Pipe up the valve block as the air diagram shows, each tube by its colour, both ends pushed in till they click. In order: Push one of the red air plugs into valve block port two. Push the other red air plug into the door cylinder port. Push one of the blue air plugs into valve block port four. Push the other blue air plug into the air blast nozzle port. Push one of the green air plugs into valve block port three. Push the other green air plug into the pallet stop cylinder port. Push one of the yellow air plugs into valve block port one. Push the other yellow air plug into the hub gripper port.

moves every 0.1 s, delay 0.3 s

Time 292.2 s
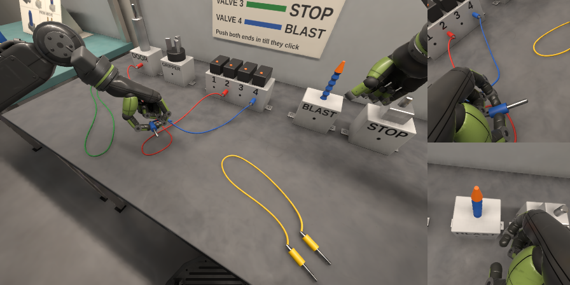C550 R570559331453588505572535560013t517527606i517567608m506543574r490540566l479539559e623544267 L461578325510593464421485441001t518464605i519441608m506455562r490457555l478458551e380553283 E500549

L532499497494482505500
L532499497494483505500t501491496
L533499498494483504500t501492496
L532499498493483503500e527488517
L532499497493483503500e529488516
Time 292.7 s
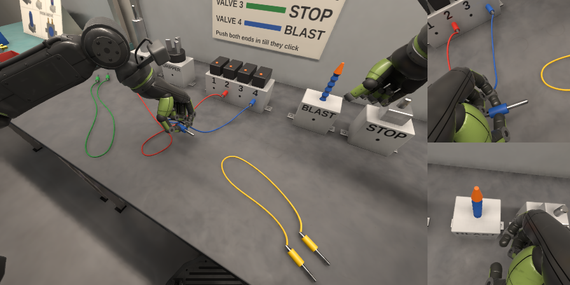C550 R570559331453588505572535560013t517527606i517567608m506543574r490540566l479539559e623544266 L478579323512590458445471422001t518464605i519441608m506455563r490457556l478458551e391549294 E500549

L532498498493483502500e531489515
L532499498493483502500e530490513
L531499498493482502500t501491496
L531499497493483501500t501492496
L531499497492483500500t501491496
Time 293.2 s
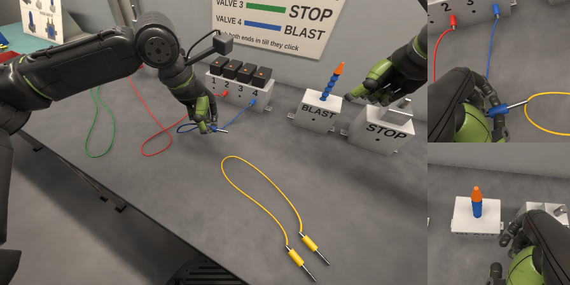C550 R570559331453588505572535560013t517527606i517567608m506543574r490540566l479539559e623544266 L497578322521585451474457414001t518464605i519441608m506455563r490457556l478458551e406543303 E500549

L532499497492483500500t502489495i502511494
L532499497492483500500t501491496i501509495
L532499497493483499500t502489495i501511494
L531500497493483498500t502487493i501513492
L531499498493483498500t502485492i502515491
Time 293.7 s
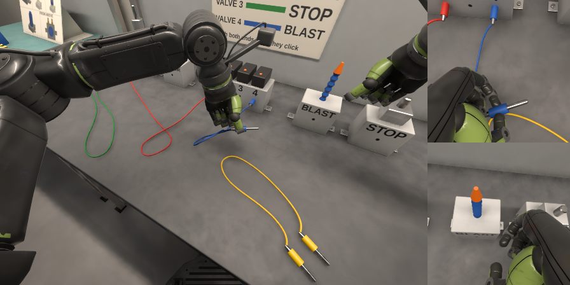C550 R570559331453588505572535560013t517527606i517567608m506543574r490540566l479539559e623544266 L515578321535578448502444417001t518464605i519441608m506455563r490457556l478458551e423539309 E500549

L531499498492483497500t503484491i503516490e527496501
L532499497493483497500t503482489i502518488e526497500
L531499497493483497500
L532499497494483496500e526499499
L532499498494483495500e525493497
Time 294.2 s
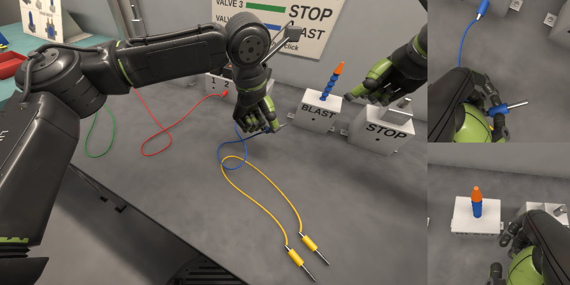C550 R569559331453588505572535560013t517527606i517567608m506543574r490540566l479539559e623544266 L533578321553569452525432431001t518463605i520441608m506455563r490457556l478458551e438538311 E500549

L530499499494483495500e523492496
L528500501494483495500t502484491i503516490e521497496
L524505506494484494500t502482490i503518489
L519511510495484494500t502486493i503514492
L512518511495483494500t502486492
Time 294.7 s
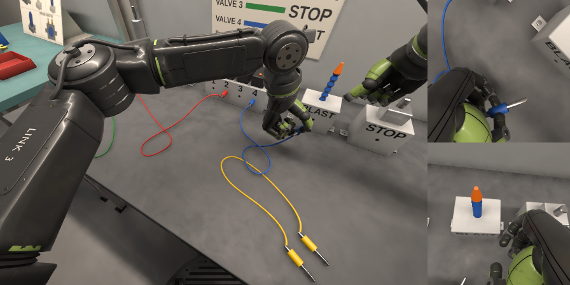C550 R569560331453588505572535560013t517527606i517567608m506543574r490540566l479539559e623544266 L551578320572560463539422451000t518463605i519441608m506455563r490457556l478458551e451536310 E500549

L508522511496483493500t502487493
L504519508497486494500t501490495i502511494
L501512504498490496500t501493497i502508496m500500499e500513502
L500505501499495498500
Lt501492496
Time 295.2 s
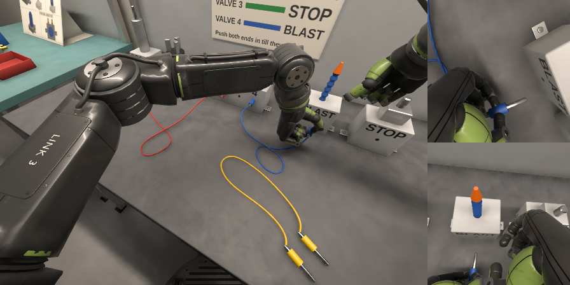C550 R569559331453588505572535560013t517527606i517567608m506543574r490540566l479539559e622544266 L562586327587547484542413473001t518464605i518441608m506455563r490457556l478458551e456543310 E500549

Lm500500501
hold
hold
hold
L498498499
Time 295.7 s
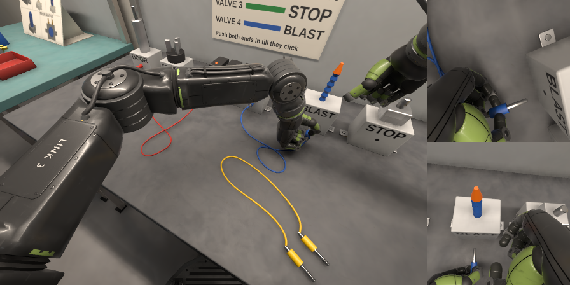C550 R569560331453588505572535560013t517527606i517567608m506543574r490540566l479539559e623544266 L562589328589544490541412478001t518464605i519441608m506455562r490457556l478458551e456545310 E500549

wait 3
L500499501499500501500
L501499503498501501500
L502499504497501501500
L502498504497501502500
L503498504497502502500
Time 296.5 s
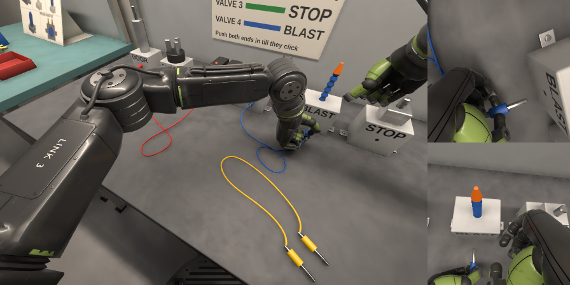C550 R569560331453588505572535560013t517527606i517567608m506543574r490540566l479539559e623544266 L562589328589545489542412478001t518464605i519441608m506455563r490457556l478458551e456545310 E500549

L502498504498502502500
L502499504497501501500
L502499504498501501500
L502499503
L502498503
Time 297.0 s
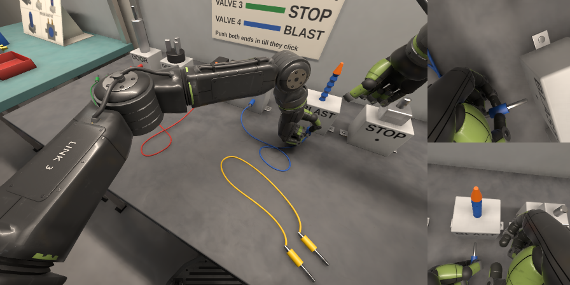C550 R569560331453588505572535560013t517527606i517567608m506543574r490540566l479539559e623544266 L564589331587547484544412481001t518464605i519441608m506455563r490457556l478458551e461546309 E500549

L501498503
L501499503
L502499503
L501499503
hold
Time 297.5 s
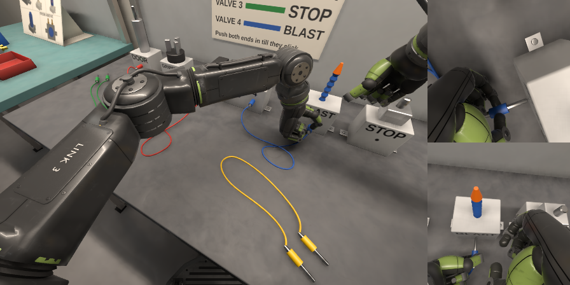C550 R569560331453588505572535560013t517527606i517567608m506543574r490540566l479539559e622544266 L565588333586548482545412482001t518464605i519441608m506455563r490457556l478458551e464547308 E500549

hold
L499498499
L501498503
L503498506
L504499507
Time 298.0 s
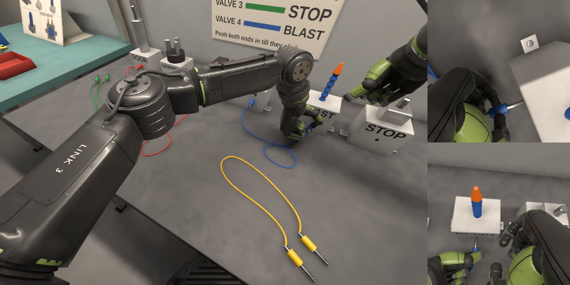C550 R569560331453588505572535560013t517527606i517567608m506543574r490540566l479539559e622544266 L566589335586548482545412482001t518464605i519441608m506455563r490457556l478458551e466547308 E500549

L504499507t502491495i501509495
L503499508t502489494i501511494
L503498506t503487493i502513493
L502498507t503485492i503515491
L503498509t504484491i504516490
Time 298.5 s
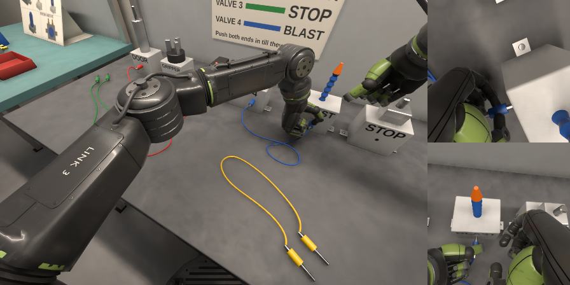C550 R569560331453588505572535560013t517527606i517567608m506543574r490540566l479539559e623544267 L568589338586548482545412483001t518464605i518441608m506455563r490457556l478458551e470548307 E500549

L503499509t505482490i504518489
L503499509
L502499507e508494495
L501498506e506492495
Le506497497
